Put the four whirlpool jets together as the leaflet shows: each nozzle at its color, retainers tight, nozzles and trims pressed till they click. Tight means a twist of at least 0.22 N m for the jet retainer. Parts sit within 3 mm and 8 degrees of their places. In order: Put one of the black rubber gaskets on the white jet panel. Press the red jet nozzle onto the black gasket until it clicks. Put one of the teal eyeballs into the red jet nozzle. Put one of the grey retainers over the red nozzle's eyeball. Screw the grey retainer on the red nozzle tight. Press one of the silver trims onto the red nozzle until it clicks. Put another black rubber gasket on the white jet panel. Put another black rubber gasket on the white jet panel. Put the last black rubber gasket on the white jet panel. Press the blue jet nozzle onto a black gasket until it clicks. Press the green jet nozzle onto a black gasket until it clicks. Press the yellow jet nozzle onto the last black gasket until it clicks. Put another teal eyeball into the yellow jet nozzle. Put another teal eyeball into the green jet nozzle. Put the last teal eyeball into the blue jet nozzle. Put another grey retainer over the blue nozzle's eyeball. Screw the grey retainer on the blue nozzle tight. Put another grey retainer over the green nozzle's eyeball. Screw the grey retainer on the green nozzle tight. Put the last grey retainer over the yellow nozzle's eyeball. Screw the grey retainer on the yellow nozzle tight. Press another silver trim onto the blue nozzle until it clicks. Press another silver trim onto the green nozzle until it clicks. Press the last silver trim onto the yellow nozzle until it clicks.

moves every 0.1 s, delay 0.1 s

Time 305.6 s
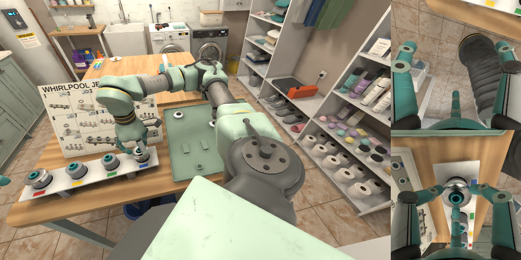C545 R450613335500600500470500405053t500466646i531518646m472517646e512557367 L391574268500600500551500586142t500582647i571459647m429459647e384524199 E441545

hold
hold
R501498499
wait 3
R500497499
hold
hold
R500498498t501512496i484490494m512492495
R500499498t500504499i494496499m504497499
Rt500499500i501500500m499501500
R501500499t500498500i502501500m498501500
Rt500497500i502502500m497502500
R501499499t500497500i503502500m497502500
Rt500494500i506504500m493504500
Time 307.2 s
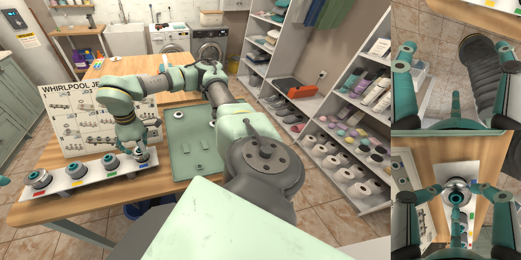C545 R450613335500600500470500404058t500463646i533519646m469518646e512557367 L391574268500600500551500586142t500582647i571459647m429459647e384524198 E441545

R500496498i504502500
R501488498
R503480500
R512473508
R524471517
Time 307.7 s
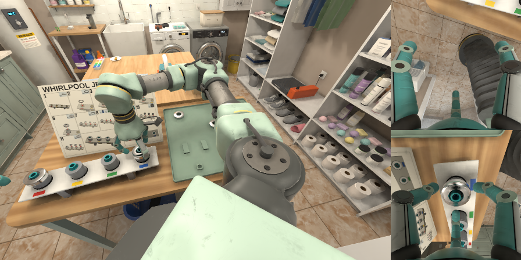C545 R450610335500600500470500405071t500457646i538522646m463522646e512556367 L391574268500600500551500586142t500582647i571459647m429459647e384524198 E441545

R538477528
R548485535
R553495539
R555501540
R554505540
